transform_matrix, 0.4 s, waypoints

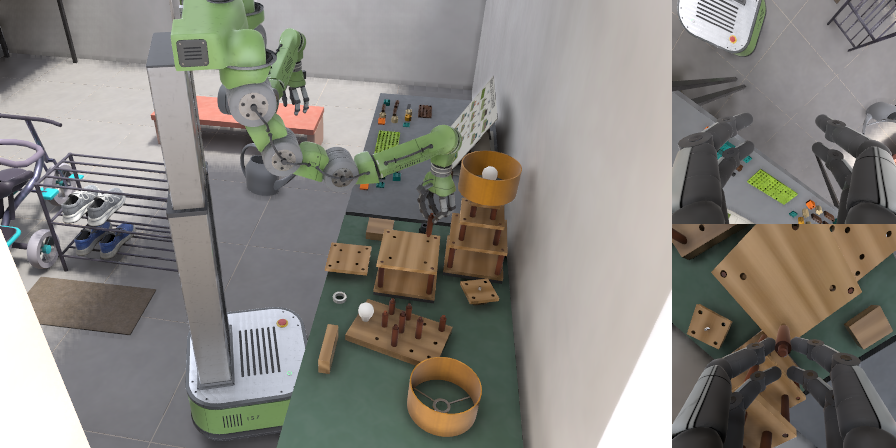R 604 -166 213, 0 0 -100, -53 85 0, 14, tips 18 -15 146, 18 15 146, -18 10 145, -18 -11 145. L 267 541 265, 0 0 -100, -37 93 0, 69, tips 18 43 147, 18 -43 147, -18 -43 146, -18 43 147. Base. Camera 48 -1525 1228, 15 79 -59, 98 -18 1
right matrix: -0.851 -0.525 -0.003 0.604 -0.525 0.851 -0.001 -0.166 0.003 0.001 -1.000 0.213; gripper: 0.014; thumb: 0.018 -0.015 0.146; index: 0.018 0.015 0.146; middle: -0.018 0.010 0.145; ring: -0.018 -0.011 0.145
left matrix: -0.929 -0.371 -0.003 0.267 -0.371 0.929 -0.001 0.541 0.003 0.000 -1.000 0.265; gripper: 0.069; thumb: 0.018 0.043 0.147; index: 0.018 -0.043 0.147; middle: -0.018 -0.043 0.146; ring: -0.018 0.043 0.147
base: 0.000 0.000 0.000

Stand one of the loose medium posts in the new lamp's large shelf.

right matrix: -0.850 -0.526 0.004 0.604 -0.526 0.850 0.000 -0.166 -0.003 -0.002 -1.000 0.207; gripper: 0.000; thumb: 0.018 -0.010 0.144; index: 0.018 0.006 0.143; middle: -0.018 0.008 0.144; ring: -0.018 -0.008 0.144
left matrix: -0.929 -0.371 -0.003 0.266 -0.371 0.929 -0.001 0.540 0.003 0.000 -1.000 0.265; gripper: 0.070; index: 0.018 -0.043 0.146; ring: -0.018 0.041 0.147
base: 0.000 0.000 0.001
